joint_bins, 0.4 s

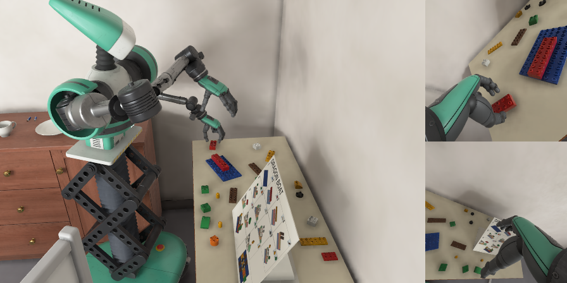R joints 114 22 -88 111 -106 92 -91, 429 40 1136, 0 0 -100, 100 0 0, 96, tips 15 -12 123, 21 106 124, 4 106 125, -13 107 122, -28 104 102. L joints -45 36 29 117 44 -42 4, 296 454 765, 0 0 -100, -99 -13 0, 46, tips 15 -16 124, 24 -77 126, 6 -78 125, -10 -41 66, -21 -39 60. Torso joints 290. Base. Camera 719 -1123 1700, -23 84 -50, 97 25 -2

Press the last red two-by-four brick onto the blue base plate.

128 128 128 128 128 128 128 255 128 128 128 128 128 128 128 128 128 128 128 128 128 128 128 133 127 119 117 126 137 124 119 128 129 128 128 128 128 128 128 128 128 128 128 128 128 128 128 128 128 128
